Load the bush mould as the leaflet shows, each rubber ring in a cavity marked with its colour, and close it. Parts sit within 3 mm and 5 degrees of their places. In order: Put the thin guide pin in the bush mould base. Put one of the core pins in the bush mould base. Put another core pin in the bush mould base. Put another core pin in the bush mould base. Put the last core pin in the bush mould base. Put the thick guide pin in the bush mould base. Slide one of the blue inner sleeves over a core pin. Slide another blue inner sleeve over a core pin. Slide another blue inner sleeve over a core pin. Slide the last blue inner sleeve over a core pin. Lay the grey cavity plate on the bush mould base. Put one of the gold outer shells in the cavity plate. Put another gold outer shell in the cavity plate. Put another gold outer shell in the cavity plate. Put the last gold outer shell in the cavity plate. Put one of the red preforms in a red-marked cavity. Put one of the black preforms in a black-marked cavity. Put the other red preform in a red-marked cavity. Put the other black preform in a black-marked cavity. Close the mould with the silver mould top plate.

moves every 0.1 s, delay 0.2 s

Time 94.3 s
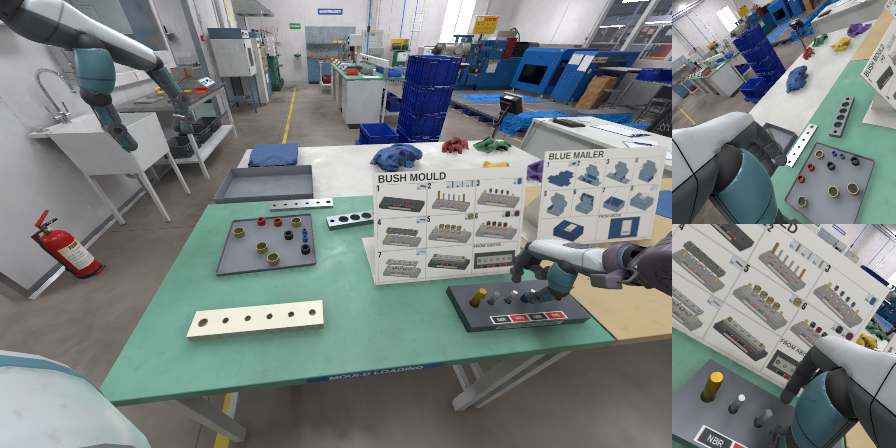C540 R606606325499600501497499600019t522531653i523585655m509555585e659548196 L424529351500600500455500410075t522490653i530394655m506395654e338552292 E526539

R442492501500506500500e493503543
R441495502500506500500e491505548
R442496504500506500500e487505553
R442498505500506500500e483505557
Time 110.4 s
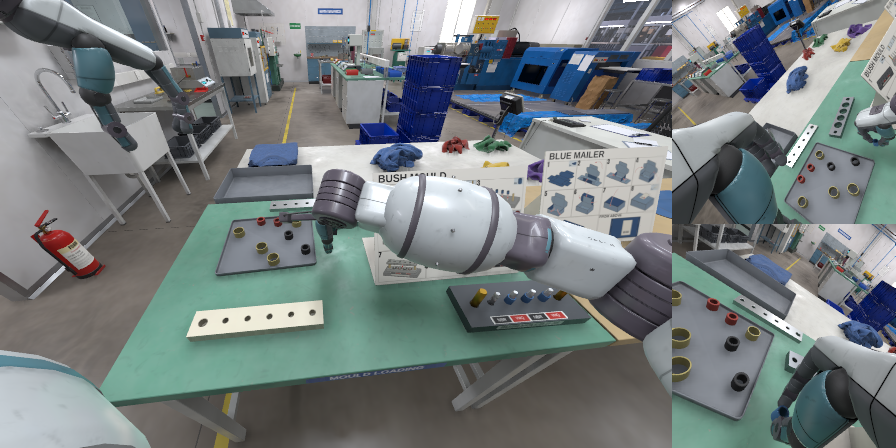C540 R497607359500600501497499600003t522542653i524574654m509555578e604558290 L424529351500600500455500411075t522490653i530394655m506395654e338553291 E526539

R548490470e544492463
R549491473499499500500e542493460
R551491477e541493457
R552492479e540492454
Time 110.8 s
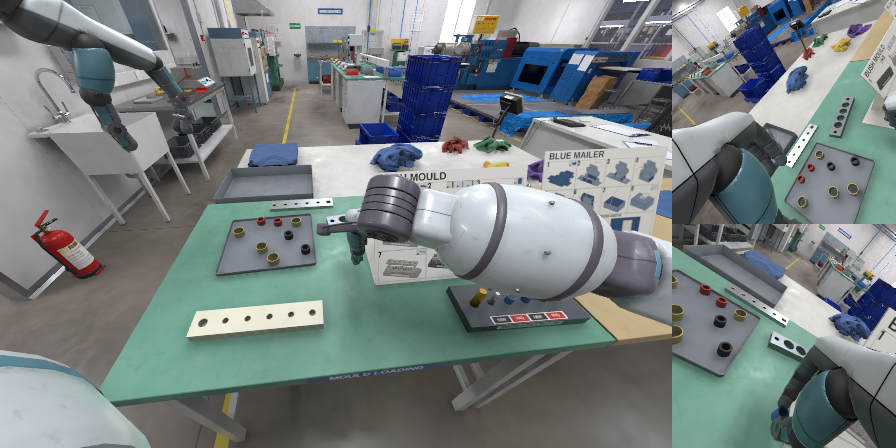C540 R515602346499600501496499600003t522542653i524574654m509555578e622556276 L424529351501600500455500411075t522490653i530394655m506395654e338553291 E526539

R554492481e537492452
R554493483499499500500e534493450
R554494485e531494449
R555495487e528493448
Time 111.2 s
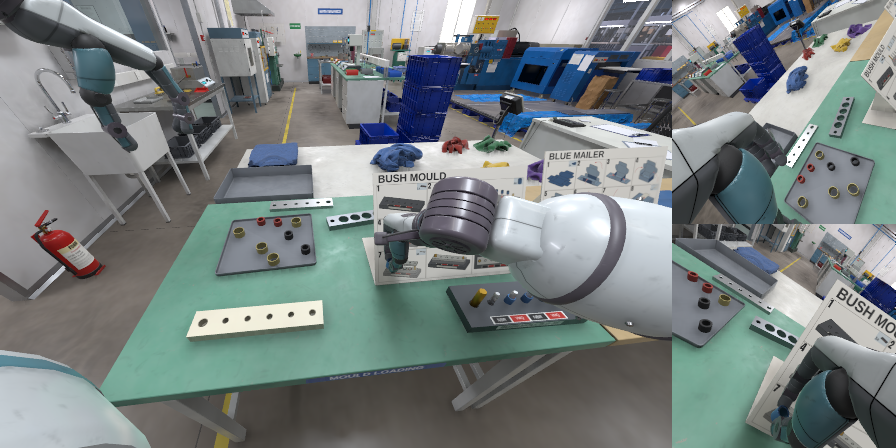C540 R536599337499600500495500600003t522542653i524574654m509555578e638553257 L424529351500600500455500411075t522490653i530394655m506395654e338553291 E526539

R555496488e526492447
R556497489e522491448
R556498489499499499500
R556500490
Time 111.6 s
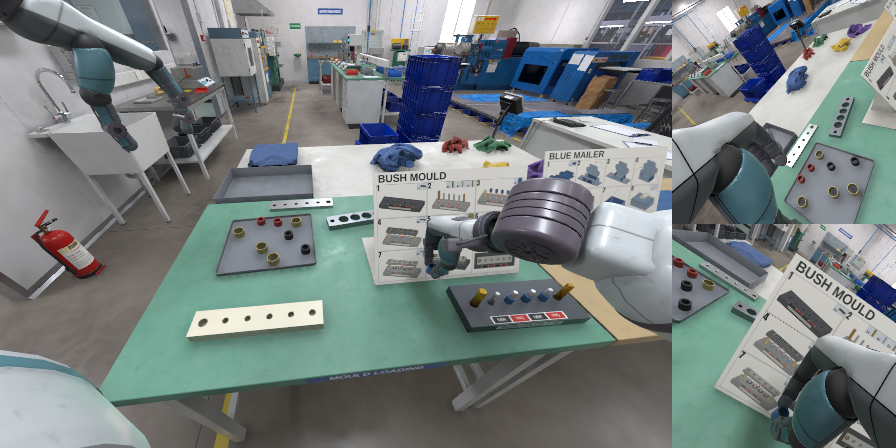C540 R558597332499600500494500600003t522542653i524574654m509555578e650550236 L424529351500600500455500411075t522490653i530394655m506395654e338553291 E526539

R555503491
R554507491e510496454
R548512491
R540515492
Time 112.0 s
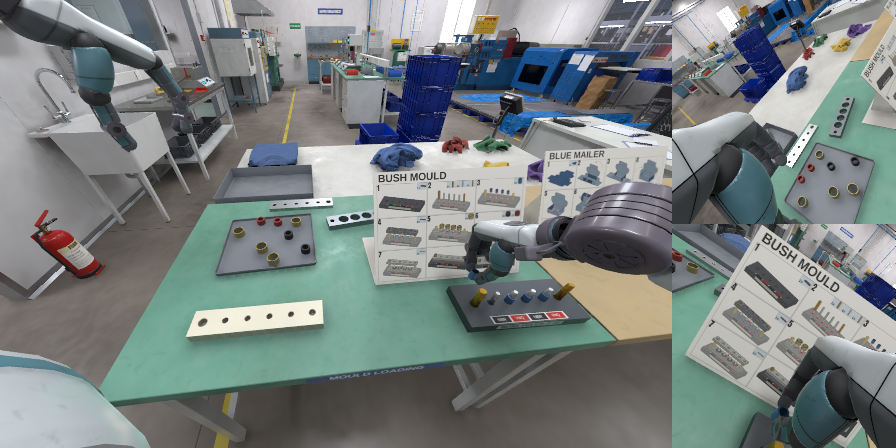C540 R580597327500600499493501600003t522542653i524574654m509555578e656548215 L424528351500600500455500411075t522490653i530394655m506395654e338552291 E526539

R526517495
R515516498
R505511500
hold
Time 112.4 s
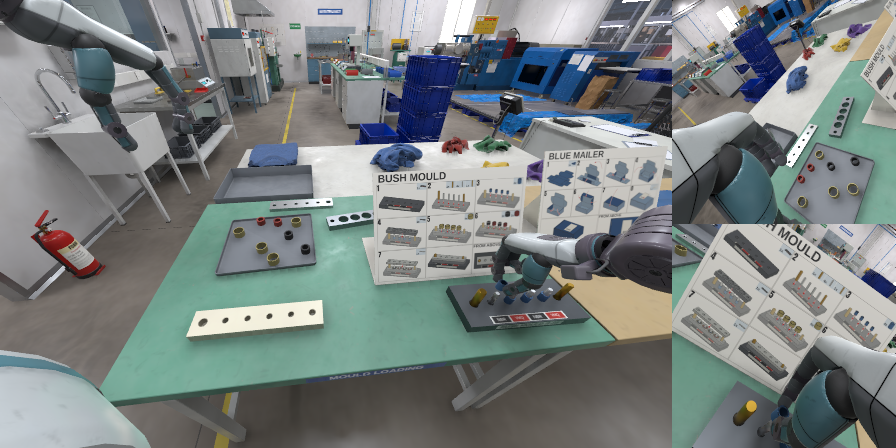C540 R594603325499600499493501600003t522542653i524574654m509555578e658549202 L424529351500600500455500411075t522490653i530394655m506395654e338553292 E526539

hold
hold
R500499500500499500500
hold
R500500500
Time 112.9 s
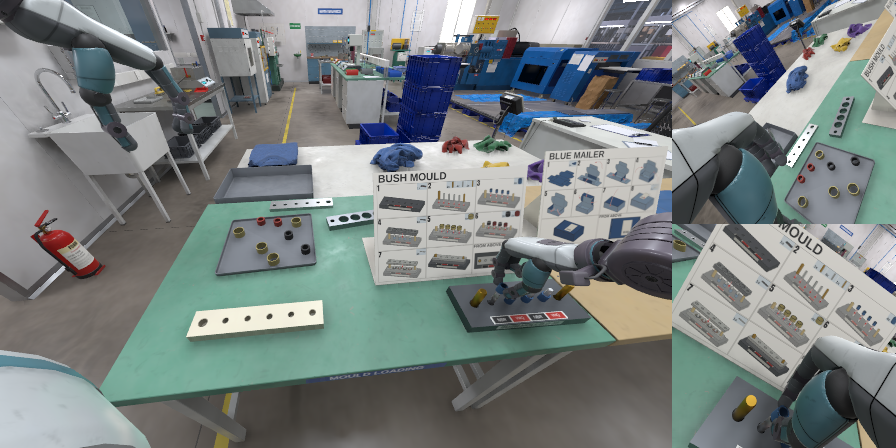C540 R595606325500600499494501600003t522542653i524574654m509555578e658550201 L424529351500600500455500410075t522490653i530394655m506395654e338552291 E526539

hold
R499501499
R499503499
R499506499
R499508500
